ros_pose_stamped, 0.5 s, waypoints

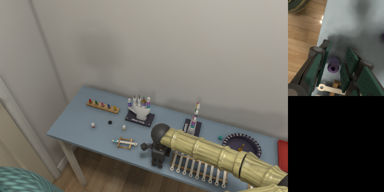R 469 -372 813, 0 0 -100, 96 -26 0, 27. Base. Camera -42 -338 1824, 67 5 -74, 8 -100 0
pose: {position: {x: 0.4690, y: -0.3719, z: 0.8134}, orientation: {x: -0.795, y: -0.606, z: -0.001, w: 0.001}}
gripper: {position: 0.0274}
base: {forward: 0.0000, left: 0.0000, turn_left: 0.000}

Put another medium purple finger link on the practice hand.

pose: {position: {x: 0.4732, y: -0.3697, z: 0.8391}, orientation: {x: -0.795, y: -0.606, z: -0.002, w: 0.001}}
gripper: {position: 0.0127}
